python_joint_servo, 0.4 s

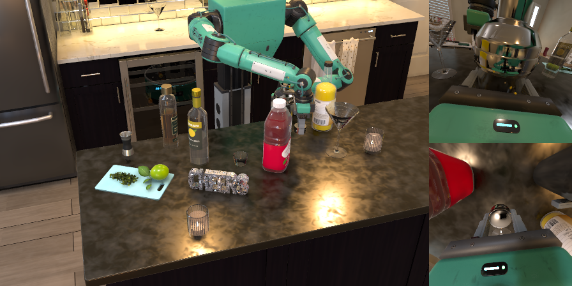R joints 97 14 -108 62 104 -79 -18, 734 -80 98, -1 0 -100, -90 44 1, 46. L joints 43 21 -74 111 -34 -50 -104, 603 -84 109, 87 -50 0, -50 -87 -1, 79. Torso joints 841. Base. Camera 2135 -982 1042, -79 31 -52, 37 93 -2
right.servo_j([1.692, 0.241, -1.884, 1.081, 1.814, -1.380, -0.312])
right.gripper.move(0.046)
left.servo_j([0.754, 0.372, -1.297, 1.930, -0.590, -0.873, -1.810])
left.gripper.move(0.079)
torso.move(0.841)
base.move(0.000, 0.000, 0.000)

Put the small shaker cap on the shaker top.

right.servo_j([1.830, 0.234, -1.820, 1.120, 1.882, -1.519, -0.256])
right.gripper.move(0.036)
left.servo_j([0.754, 0.371, -1.296, 1.930, -0.589, -0.873, -1.809])
left.gripper.move(0.070)
